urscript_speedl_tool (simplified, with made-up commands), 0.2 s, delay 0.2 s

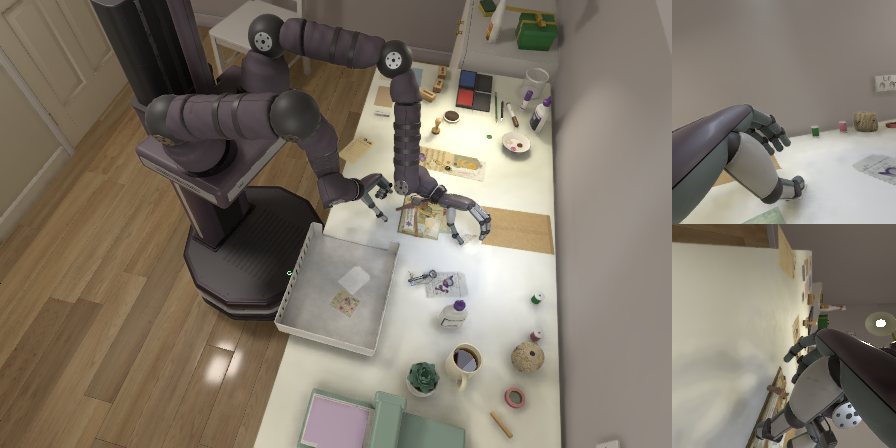R 165 1096 804, 71 69 -15, 21 0 98, 65, tips 15 -13 139, 15 97 141, 7 35 80, -9 32 70, -22 31 63. L 409 1099 681, 37 60 -71, -76 63 13, 48, tips 16 -12 139, 21 -75 141, 4 -75 141, -12 -75 136, -28 -77 121. Camera 1131, 0 83 55, 100 0 0

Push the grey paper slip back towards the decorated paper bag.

right: speedl(in_tool([0.000, 0.000, 0.000, 0.00, 0.00, 0.00]), a=5)
right: rq_move(111)
right: set_thumb([0.000, 0.000, 0.000])
right: set_index([0.000, 0.000, 0.000])
right: set_middle([0.000, 0.000, 0.000])
right: set_ring([0.000, 0.000, 0.000])
right: set_little([0.000, 0.000, 0.000])
left: speedl(in_tool([-0.005, 0.004, -0.014, -0.31, 0.40, 0.38]), a=5)
left: rq_move(140)
left: set_thumb([-0.004, 0.005, -0.001])
left: set_index([0.000, 0.000, 0.000])
left: set_middle([0.000, 0.000, 0.000])
left: set_ring([0.000, 0.000, 0.000])
left: set_little([0.000, 0.000, 0.000])
